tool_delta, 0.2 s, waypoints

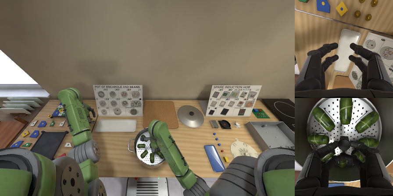R 49 702 190, -1 100 0, -9 0 100, 23, tips 19 -18 146, 18 21 146, -18 6 141, -18 -4 141. L -405 636 344, 0 100 0, -21 0 98, 29, tips 19 22 146, 18 -23 146, -18 -22 146, -18 22 146. Base. Head 0 49. Camera 827, 0 76 65, 100 0 0

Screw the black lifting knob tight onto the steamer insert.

R499499502500499510485t500532482i499454471m500473481r500527481 L500500500500500500501t500500500i500500500m500500500r500499500 B500500500 E499500
